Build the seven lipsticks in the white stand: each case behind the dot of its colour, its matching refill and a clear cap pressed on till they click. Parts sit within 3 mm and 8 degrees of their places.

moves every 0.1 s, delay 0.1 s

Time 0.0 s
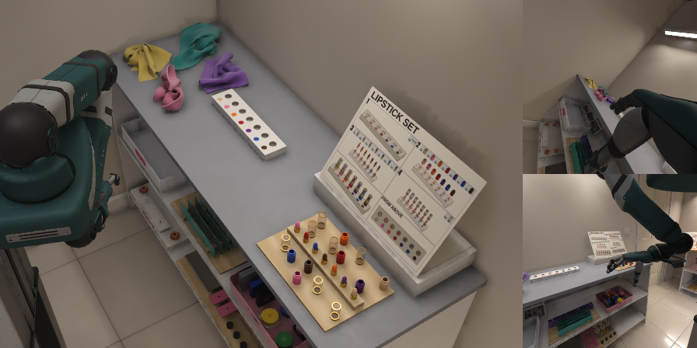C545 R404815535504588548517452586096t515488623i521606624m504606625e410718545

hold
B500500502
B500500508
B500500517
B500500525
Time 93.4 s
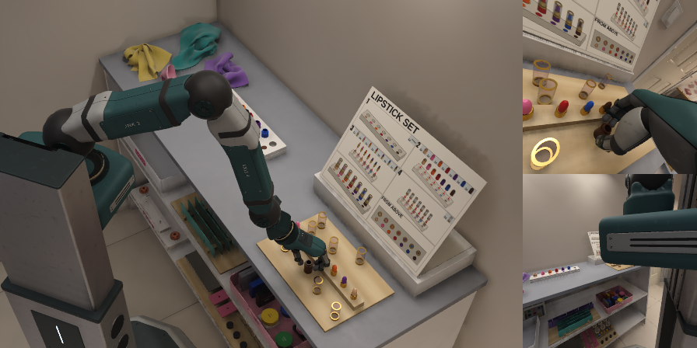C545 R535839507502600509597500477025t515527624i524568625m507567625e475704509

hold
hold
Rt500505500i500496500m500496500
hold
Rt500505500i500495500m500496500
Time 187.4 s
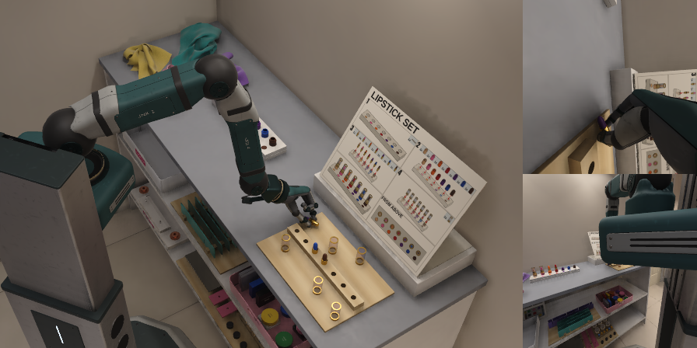C545 R539843548550578463560500580003t515534625i516560626m506544566e477714537

R498502500494493490500
R498502500495494491500
R499501500496496494500
hold
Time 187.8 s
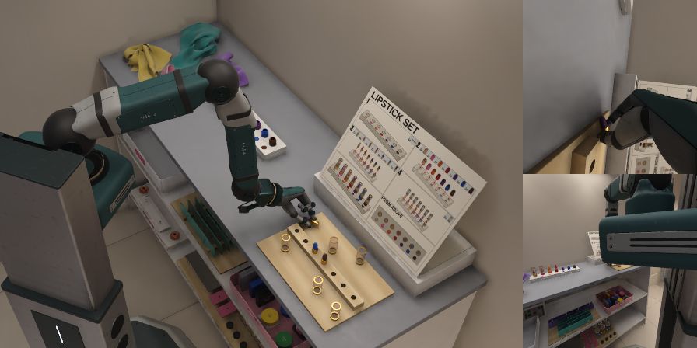C545 R538843548563568462552500585003t515534625i516560626m506544566e478718538

hold
Rt501510497i501491497
R500499500t501514496i502487496m500500499
R500498500t502516495i503485495m500501498
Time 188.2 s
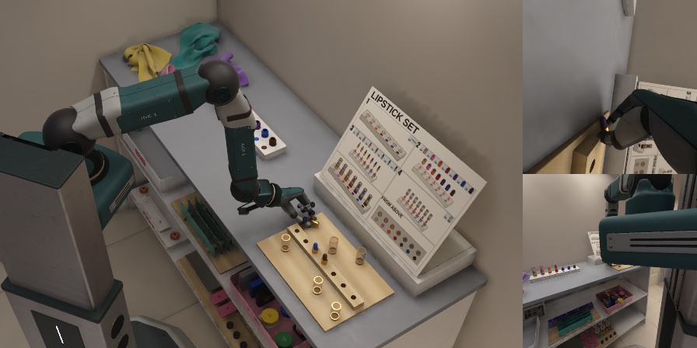C545 R538844548564567462551500586003t515534625i515560626m506544566e478718538

R500497500
R500494500t501515495i502484495m500501498
R500490500m500500498
R500485500
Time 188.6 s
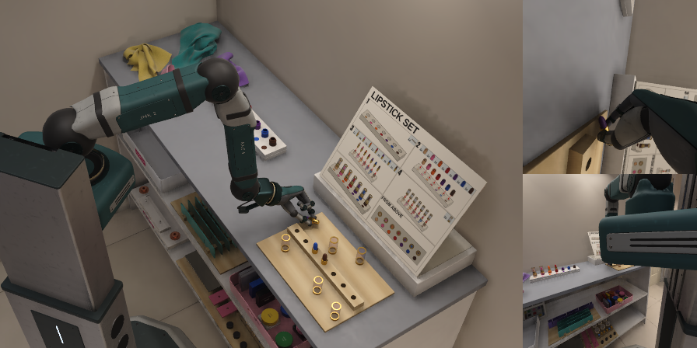C545 R538842548564567462551500586003t515534625i516560626m506545564e478717538

R500481500
R500482500
R500485500
R500490499
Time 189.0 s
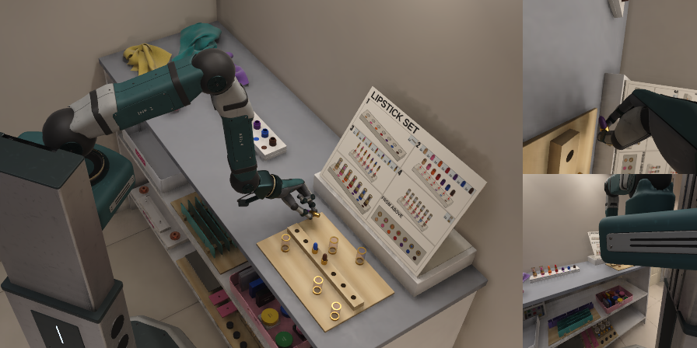C545 R538834548564567462551500586003t515534625i515560626m506545563e476711538

R501494499
hold
hold
hold
R499499501501501502500
